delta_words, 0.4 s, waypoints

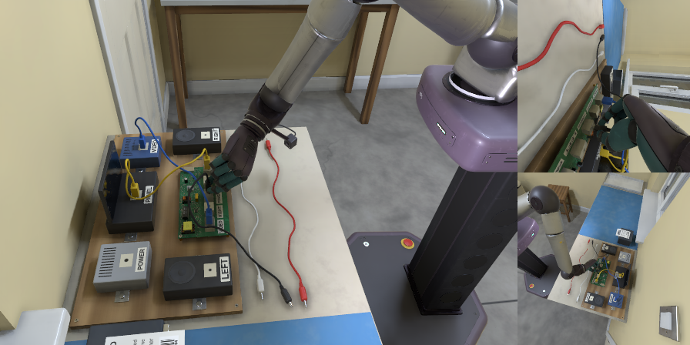R -80 591 604, -77 63 -12, 12 -4 -99, 0, tips 13 38 124, 17 59 126, 6 45 62, -10 43 55, -22 42 51. Base. Camera 656, 2 68 74, 100 -3 0

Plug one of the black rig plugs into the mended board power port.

R left 4 up 5 tipaway 1 tipright 11 open 7t500495500i498504499m500500500r500500500l501499501 B500500500
